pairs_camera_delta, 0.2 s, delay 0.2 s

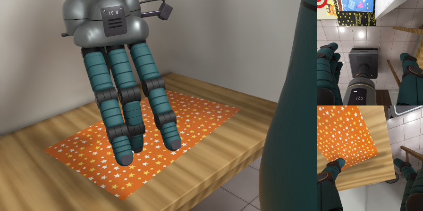R -75 16 581, 9 90 43, 39 36 -85, 170, tips 0 -103 232, 37 164 207, 0 95 235, -37 164 207. L 101 163 92, 9 90 43, -65 -27 71, 202, tips 0 120 232, 37 -117 234, 0 -117 234, -37 -117 234. Camera 414, -9 -90 -43

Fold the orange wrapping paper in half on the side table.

R: position x=+10 y=-16 z=+60 rotation rx=+1.8 ry=+16.0 rz=+7.3 grip=-29 thumb thumb_x=+0 thumb_y=+12 thumb_z=+0 index index_x=+0 index_y=+0 index_z=+0 middle middle_x=+0 middle_y=-20 middle_z=+0 ring ring_x=+0 ring_y=+0 ring_z=+0 | L: position x=+0 y=+0 z=+0 rotation rx=+0.0 ry=+0.0 rz=+0.1
